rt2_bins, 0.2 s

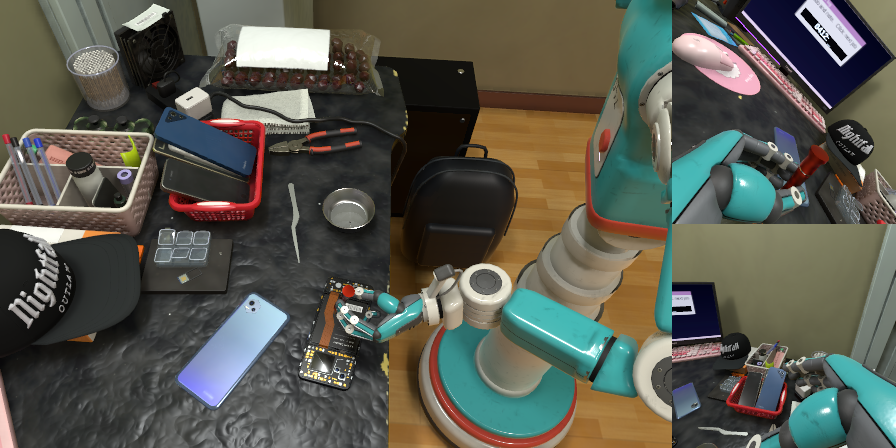R 422 -94 344, -5 79 -61, 99 10 5, 63, tips 10 -8 81, 14 69 82, 3 70 83, -8 70 80, -19 69 68. L 357 297 93, 98 -22 3, -22 -92 32, 8, tips 5 -20 82, 13 -37 83, 2 -40 83, -8 -40 81, -14 -26 40. Camera 300 585 632, 15 -59 -80, -96 -27 2

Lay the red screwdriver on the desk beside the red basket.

0 128 128 128 128 128 128 0 128 128 128 128 128 128 128 128 128 128 128 128 128 128 128 128 128 132 128 128 128 255 128 128 128 128 128 128 128 128 129 127 129 127 128 128 128
